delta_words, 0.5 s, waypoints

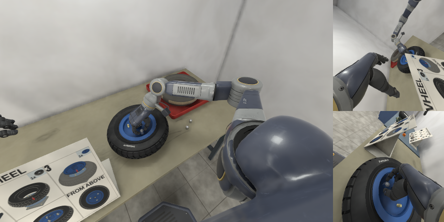R -117 523 346, 0 100 0, -87 0 -48, 12, tips 13 28 123, 19 65 125, 7 45 63, -9 41 58, -22 41 51. L -449 313 161, 25 86 45, -74 47 -48, 96, tips 15 12 123, 21 -105 125, 4 -106 125, -13 -107 122, -29 -105 102. Base. Camera 1455, 0 74 67, 100 0 0

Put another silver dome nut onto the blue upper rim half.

R right 1 tipaway 0 open 6t502496501i496504500m499499511r499500507l501498507 L left 1t500500500i500499500m500500501r500501500l500499500 B500500500
